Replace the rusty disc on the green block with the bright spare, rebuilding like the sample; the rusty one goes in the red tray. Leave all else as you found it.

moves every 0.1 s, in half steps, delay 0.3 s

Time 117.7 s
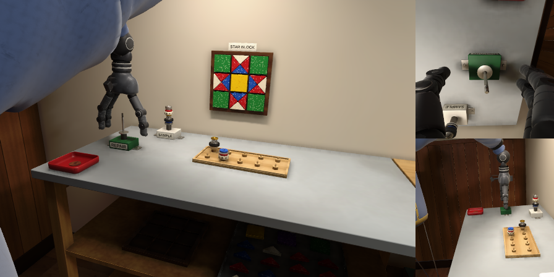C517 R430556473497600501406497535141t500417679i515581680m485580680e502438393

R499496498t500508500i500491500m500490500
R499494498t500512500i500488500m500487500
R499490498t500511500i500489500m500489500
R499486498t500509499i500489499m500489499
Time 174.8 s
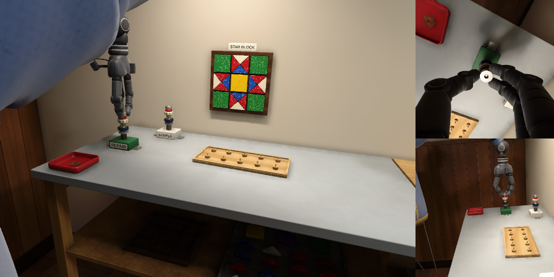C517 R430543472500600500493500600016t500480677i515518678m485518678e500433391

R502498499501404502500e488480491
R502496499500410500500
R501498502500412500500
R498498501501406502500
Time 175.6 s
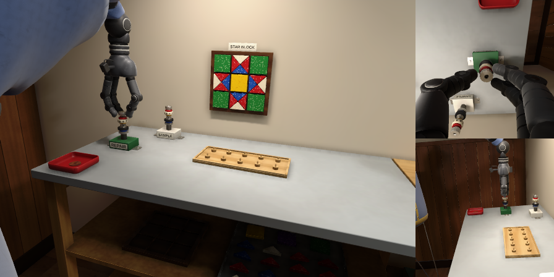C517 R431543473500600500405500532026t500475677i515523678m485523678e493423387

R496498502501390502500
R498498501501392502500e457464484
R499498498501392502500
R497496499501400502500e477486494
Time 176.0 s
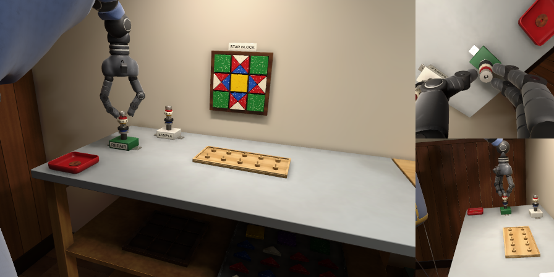C517 R430542473500600500411500455026t500475677i515523678m485523678e485414383

R497496499503412501500e498502501
R497500499503416501500e505508504
R497498499500416500500e500504504
R496498500500414500500e501506506
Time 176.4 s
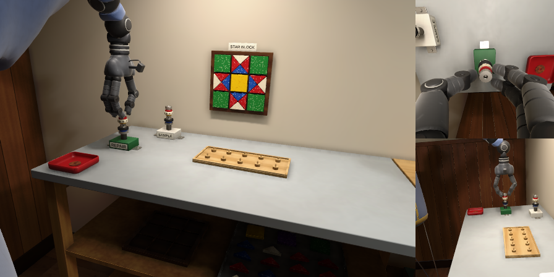C517 R430542474500600499468499405026t500475677i515523678m485523678e477407380

R495498498500416500500e499502503
R496498497500416500500e502504504
R498496496501416502500e501502502
R498498496501416502500e503502501
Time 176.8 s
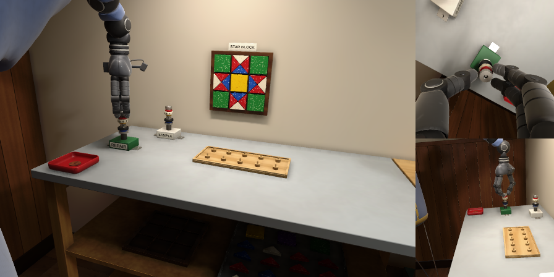C517 R430542474500600500529500404026t500475677i515523678m485523678e477408381

R498498496502416499500e504504503
R498498496502414499500e499502503
R498498496500416500500e504504503
R498498496500416500500e501504502
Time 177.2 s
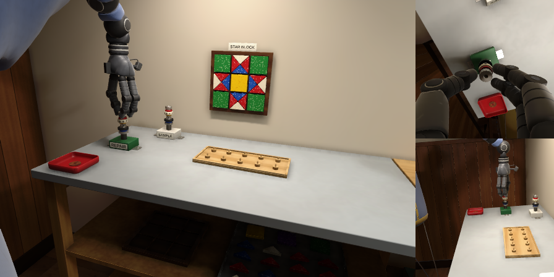C517 R429542474500600500579500439026t500475677i515523678m485523678e476407380

R498498496501416502500e503504501
R500498496501416502500e503502501
R501496497500416500500e501502502
R501496497500414500500e505504504
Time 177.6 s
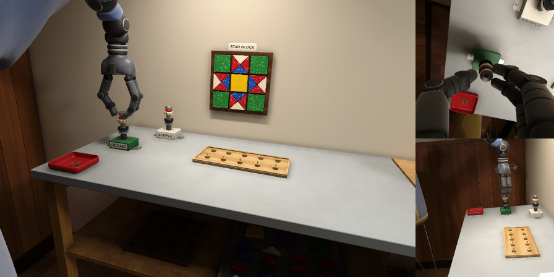C517 R429542473500600500600500497026t500475677i515523678m485523678e476407381

R498498496500416500500e498502501
R501498497500428500500
R501498497500442500500e495498498
R499496498500466500500
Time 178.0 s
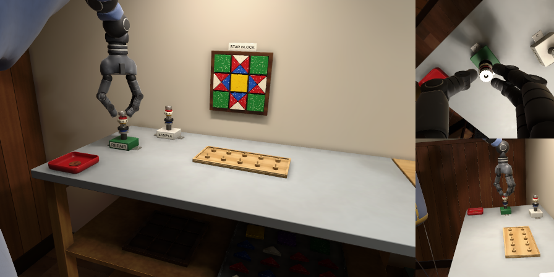C517 R429542473500600500583500556026t500475677i515523678m485523678e477407380

hold
hold
hold
R498498496500502500500t500505500i500495500m500496500
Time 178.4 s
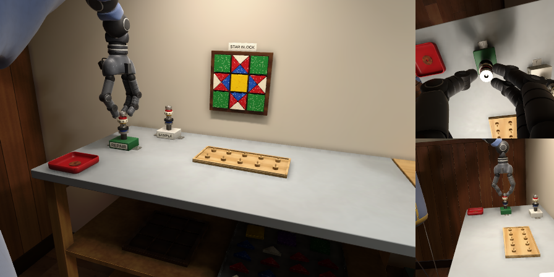C517 R430542473500600500553500585026t500475677i515523678m485523678e475406380

R498498496500504500500
R499498498500508500500t500505500i500495500m500496500
R499498498500514500500t500505500i500495500m500496500
R497498499500524500500t500505500i500499500m500496500
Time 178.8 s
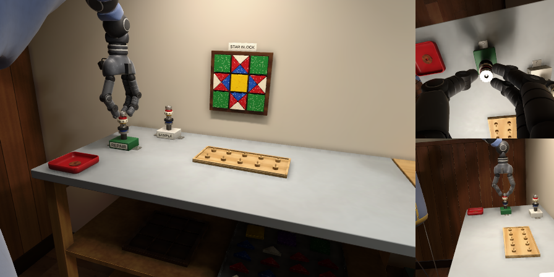C517 R429542472500600500553500585021t500477677i515521678m485521678e475406380

R497498499500536500500t500499500m500496501
R498498501502556499500t500502499i500498499m500499500
R498498501502576499500t500510496i500491497m500493497
R498498501500594500500t500520492i500485495m500487494
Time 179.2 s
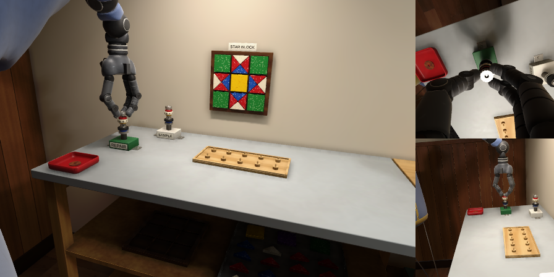C517 R429542472500600500564500577014t500482677i515519679m485518678e477407380

R498498501500604500500t500525488i500481492m500482492
R499496503499610498500
R501496502499612498500
R501496502499608498500
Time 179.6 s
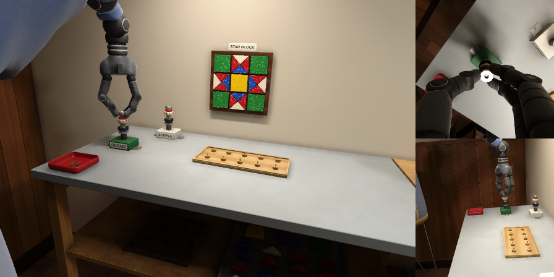C517 R429543473500600500596500528011t500483676i515516678m485516678e483412383

R503496501500608500500i500482493
R502496499500608500500
R502496499499606498500
R502496499499606498500
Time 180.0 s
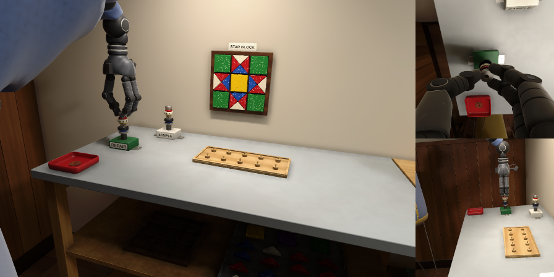C517 R429543474500600500587500451010t500483676i515516678m485516677e491422387

R504496498499606498500e521538514
R504496498500604500500
R503496496500602500500
R503496496500602500500
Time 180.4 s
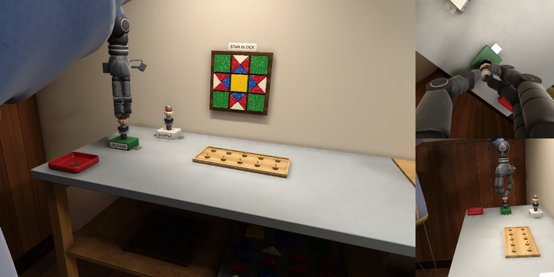C517 R430543474500600500526500404010t500483676i515516678m485516677e497431391

R502496495497600499500e512530509
R502496495497600499500
R500496496499602498500
R500496496500600500500e510522506
